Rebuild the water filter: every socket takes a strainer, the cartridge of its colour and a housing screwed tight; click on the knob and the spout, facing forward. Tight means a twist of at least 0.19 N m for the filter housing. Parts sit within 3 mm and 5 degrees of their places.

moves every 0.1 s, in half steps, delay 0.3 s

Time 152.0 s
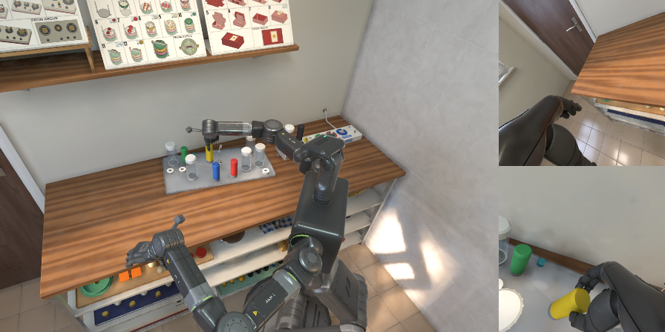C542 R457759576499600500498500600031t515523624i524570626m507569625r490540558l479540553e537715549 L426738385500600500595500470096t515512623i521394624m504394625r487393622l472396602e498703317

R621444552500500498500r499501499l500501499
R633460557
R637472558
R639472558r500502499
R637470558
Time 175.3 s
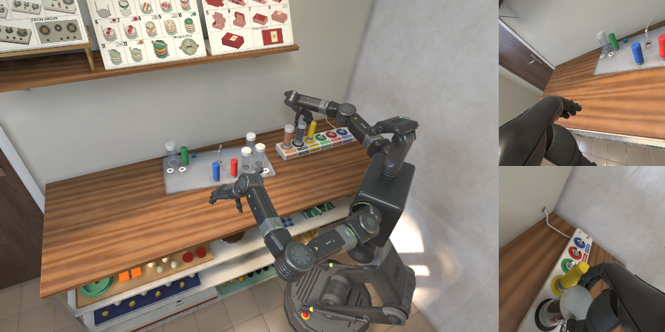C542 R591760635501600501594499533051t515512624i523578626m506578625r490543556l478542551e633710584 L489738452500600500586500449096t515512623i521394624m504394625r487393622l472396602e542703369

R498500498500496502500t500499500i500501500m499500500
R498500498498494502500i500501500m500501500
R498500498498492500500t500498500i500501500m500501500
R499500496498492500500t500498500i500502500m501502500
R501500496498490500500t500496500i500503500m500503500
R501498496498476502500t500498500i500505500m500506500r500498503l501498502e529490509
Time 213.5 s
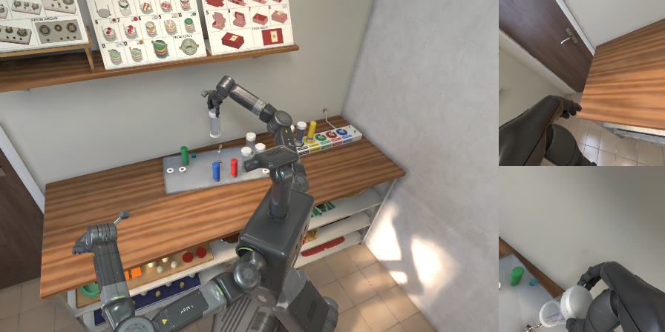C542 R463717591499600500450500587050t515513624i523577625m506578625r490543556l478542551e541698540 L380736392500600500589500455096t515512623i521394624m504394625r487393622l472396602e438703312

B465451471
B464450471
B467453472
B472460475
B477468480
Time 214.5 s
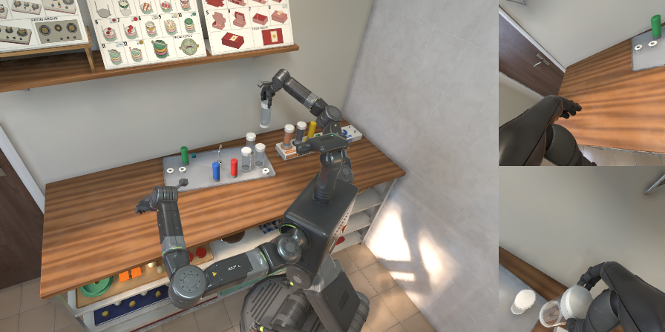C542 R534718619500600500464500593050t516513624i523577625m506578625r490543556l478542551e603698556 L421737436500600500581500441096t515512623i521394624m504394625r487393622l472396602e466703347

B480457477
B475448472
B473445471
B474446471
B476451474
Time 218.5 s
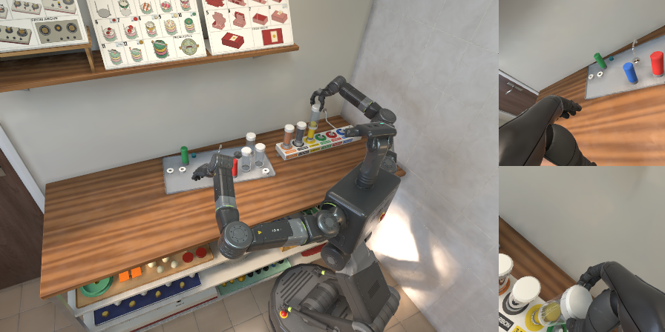C542 R609736644502600502446499584050t516513624i524577625m506578625r490543556l478542551e676708570 L467737480500600500570500429096t515512623i521394624m504394625r487393622l472396602e498703386

R501548496502430500500
R501542496502438502500
R501532496500452500500
R501524496500466500500
R500518498500480500500
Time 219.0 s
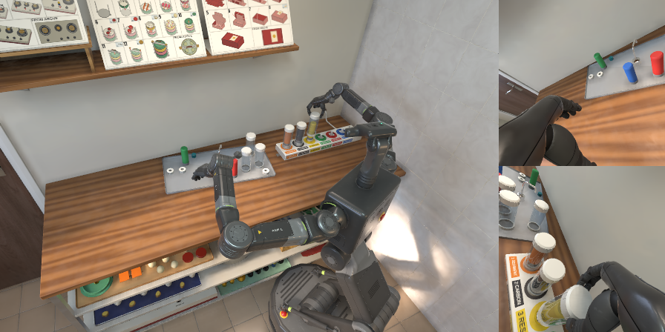C542 R609748644500600502409499542050t516513624i524577625m506578625r490543556l478542551e673714571 L467738480500600500570500429096t515512623i521394624m504394625r487393622l472396602e498703386

R502520498
R500520498
R501518496
R501510496
R502502498
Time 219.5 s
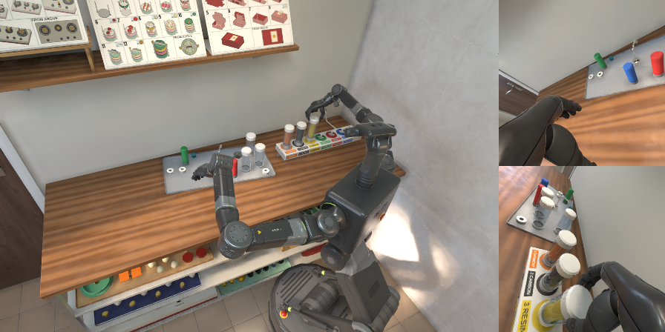C542 R609757644498600502401498511050t516513624i524577625m506578625r490543556l478542551e664717573 L466737480500600500570500429096t515512623i521394624m504394625r487393622l472396602e498703386

hold
hold
hold
R502500498500530500500t501527496i499486498m500487497
R502500498500560500500t500524496i499487498m500489497
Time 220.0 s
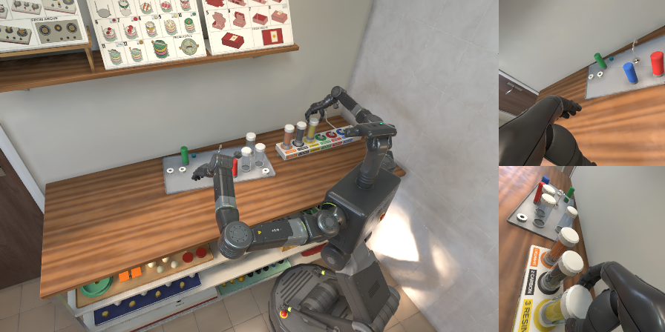C542 R609760643499600502401498511050t516513624i524577625m506578625r490543556l478542551e665718573 L466737480500600500570500429096t515512623i521394624m504394625r487393622l472396602e498703386

R502500498500582502500t500522497i498488498e583488480
R504500499500586502500t501521497i498489498m499490498
R504500499498590502500t502519498
R504500499498590502500i499489498m500490498
R502500498500590502500t502517498m500490498
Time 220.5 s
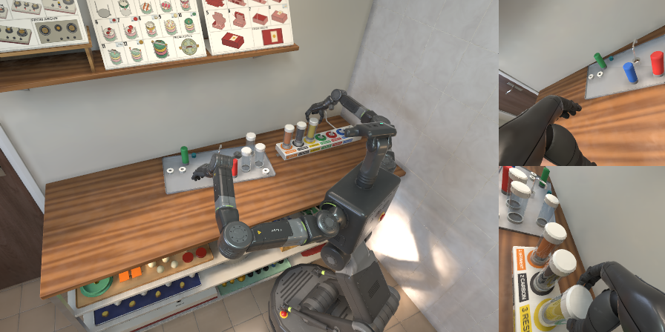C542 R609760644500600502409499542050t514512624i524577625m507578625r490543556l478542551e675717571 L466737480500600500570500429096t515512623i521394624m504394625r487393622l472396602e498703386

R504502499500594502500
R504502499498606500500i498490499
R505502497498616500500
R503502497498622500500
R503502497498624500500
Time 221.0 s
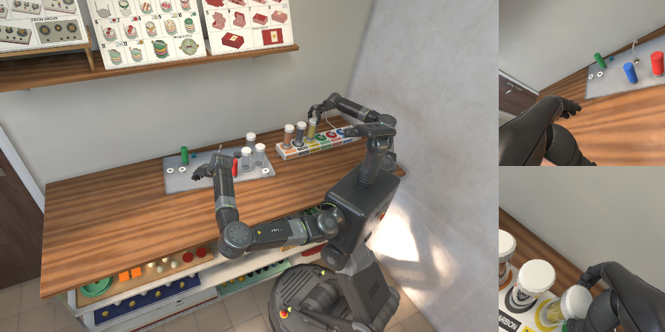C542 R610760644499600501464499593051t515513624i524577625m507579625r490543556l478542551e679714569 L466737480500600500570500429096t515512623i521394624m504394625r487393622l472396602e498703386

R503502497498626498500
R503502497498618498500e361500506
R503502495498604498500i499490498m500492498
R503502495498576500500t500518498
R501502494498540500500
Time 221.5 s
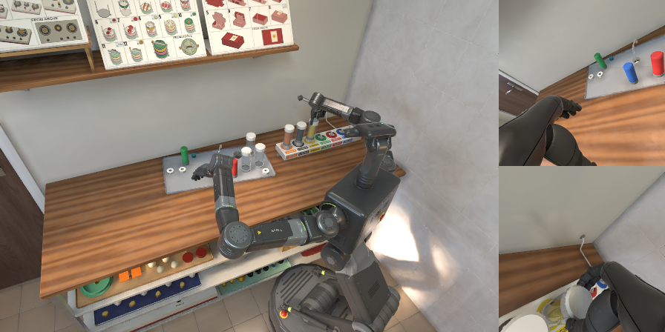C542 R610760644499600500560500580051t516512625i524577625m506578625r490543556l478542551e657713573 L466738480500600500570500429096t515512623i521394624m504394625r487393622l472396602e498703386

hold
hold
hold
Rt500515498i499492499m500493499
R501502496500496500500t500506500i500497500m500497500
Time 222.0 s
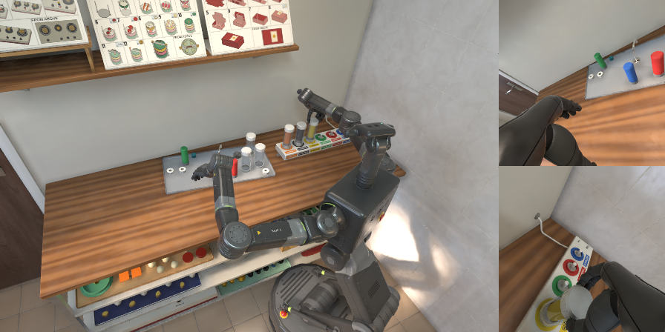C542 R610760644500600500593500537051t516512625i524577625m507578625r490543556l478542551e636714572 L466738480500600500570500429096t515512623i521394624m504394625r487393622l472396602e498703386

R501502496500492500500t500499500i500501500m500501500
R501500496500490502500m500501500
R501500496498490502500t499498500i500501500m500502500
R500500498498488500500t499498500i500502500m500502500
R500498498500468500500t499496500i500505500m500505500r500500501
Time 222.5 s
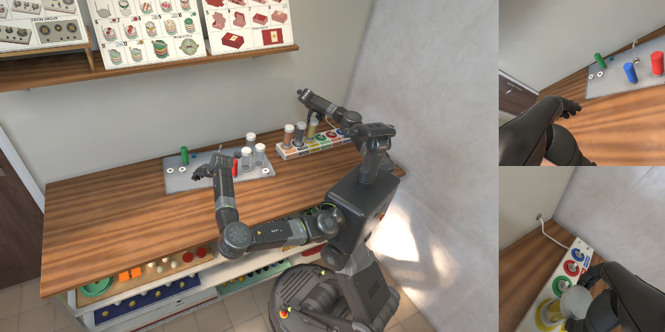C542 R610760644500600501592499539054t516510625i524579625m507579625r490543556l478542551e637714572 L466737480500600500570500429096t515512623i521394624m504394625r487393622l472396602e498703386

R500498500500440500500t500498500i499506500r500499502l500499501e583492504
R502496498500410502500r500498506l500498505
R502496498500392502500t500501500i500502500r500499504l500499504
R502496498500384502500r500497504l501499506e618500488
R500496500500382500500m500501500r500498504
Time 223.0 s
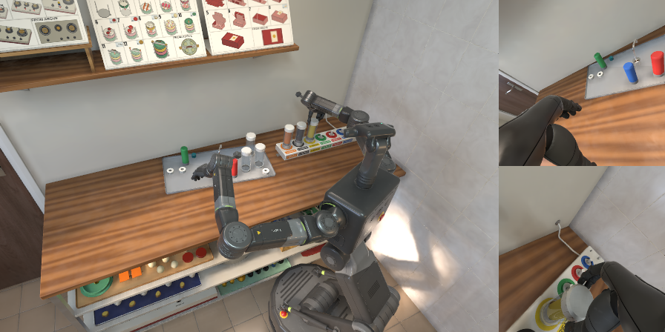C542 R610760644500600500576500565063t516507625i524585625m507584625r490542557l478541551e647713573 L466738480500600500570500429096t515512623i521394624m504394625r487393622l472396602e498703386

R500496500500384500500l501499504
R500500498500388502500l500500502
R500496500502396502500r500501501
R500494500502402502500r500501501
R500496500502406502500r500501501
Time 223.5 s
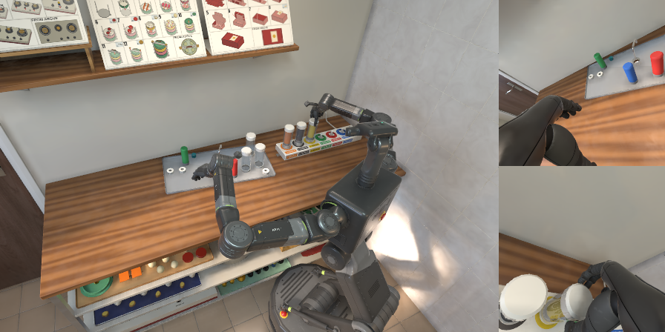C542 R610760644501600499489501599063t516508625i524586625m507585625r490539564l479539559e673714571 L467738480500600500570500429096t515512623i521394624m504394625r487393622l472396602e498702386

R500496500500408502500
R500496500500412502500r500500501
R498496498500414502500
R498498498500418502500
R498498498502438500500
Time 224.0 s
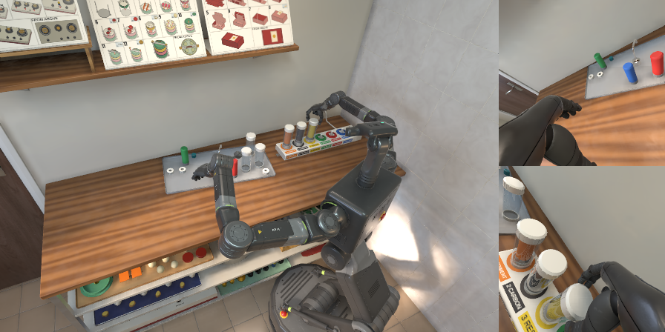C542 R610760644501600500419501559063t516508625i524586625m507585625r490540566l478539560e678717570 L467737480500600500570500429096t515512623i521394624m504394625r487393622l472396602e498702386

R498496498502468500500
hold
R503496497
hold
Rt499502500i500497500m500497500
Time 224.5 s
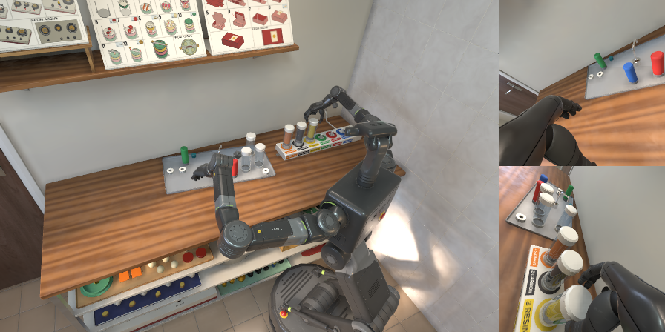C542 R609760644500600500401500513063t516508625i524586625m507585625r490540566l478539560e663718573 L466738481500600500570500429096t515512623i521394624m504394625r487393622l472396602e498702386

Rt499504500i500495500m500495500
Rt500504500i500495500
Rt500504500i500495500m500495500
Rt500499500i500495500m500495500
Ri500499500m499500500
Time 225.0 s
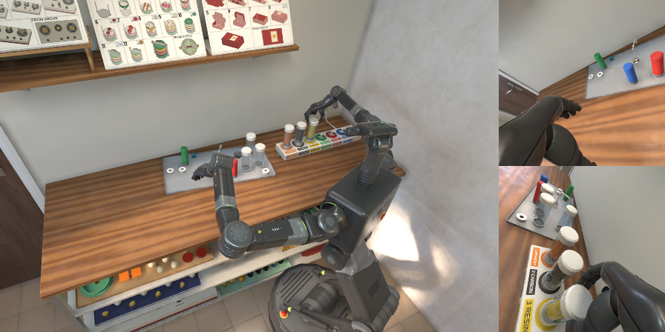C542 R610760644500600500401500513057t515510625i524582625m507582625r490540566l478539560e663718573 L466737480500600500570500429096t515512623i521394624m504394625r487393622l472396602e498702386

Rt500506500i499498500m500498500r500500499
Rt501513499i499496500m500496499r500500497l501500497
R502498498500504500500t501517498i499492499m500492498
R502498498500530500500t501515498r500500497
R502498498500558500500t501516498i499490499m500490498r500500497l501500498
R502496498500580500500r500500497l501500498
R502498498500588500500r500500497l500500498
